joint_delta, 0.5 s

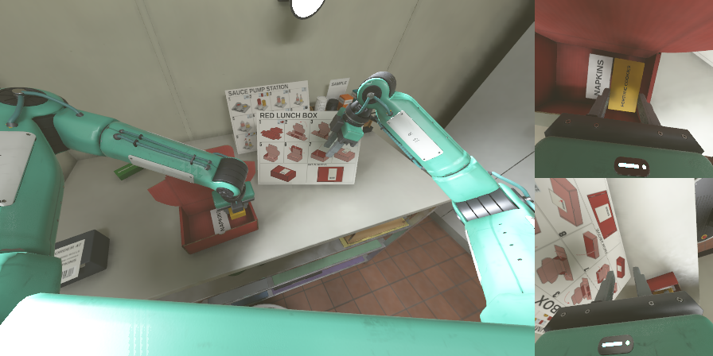R joints 68 38 -49 101 -100 101 -37, 618 -176 225, 12 28 -95, -99 -1 -13, 34. L joints 101 33 -114 128 73 -78 122, 458 127 93, 23 11 -97, 41 -91 0, 50. Torso joints 688. Base. Head 3 47. Camera 135 4 598, 67 4 -74, 5 -100 0

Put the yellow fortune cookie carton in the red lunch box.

R498501499501499498500501 L442482455473419532526498 T502 B500500500
